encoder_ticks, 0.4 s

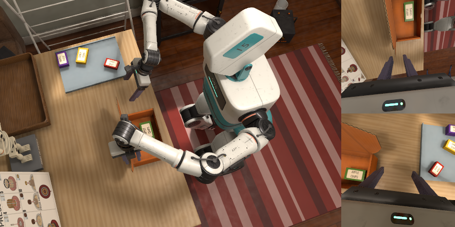R joints 95 51 -92 126 -111 84 79, 464 -189 106, 42 -1 -91, -4 -100 0, 102. L joints 117 20 -101 63 -72 105 -51, 545 175 259, -1 11 -99, -100 3 2, 36. Torso joints 279. Base. Camera 547 502 1588, -14 -32 -93, -95 32 4
3128,2631,1002,3486,787,3007,2945,102,3376,2278,901,2761,1232,3246,1470,36,279,0,0,2048

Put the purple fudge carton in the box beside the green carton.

3099,2734,1006,3368,769,2909,2739,99,3376,2277,901,2760,1232,3246,1470,36,279,0,0,2048
